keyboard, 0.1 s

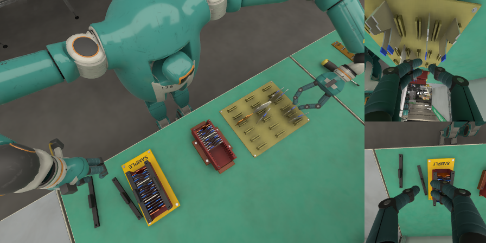R -266 477 22, 0 100 0, 85 0 53, 21, tips 0 -20 145, 12 18 147, -12 18 147. L 469 613 309, -56 76 -33, 56 4 -83, 12, tips 0 15 145, 12 -14 147, -12 -14 147. Base. Camera 713, -3 93 36, 100 3 0

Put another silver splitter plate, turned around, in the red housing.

L> f10
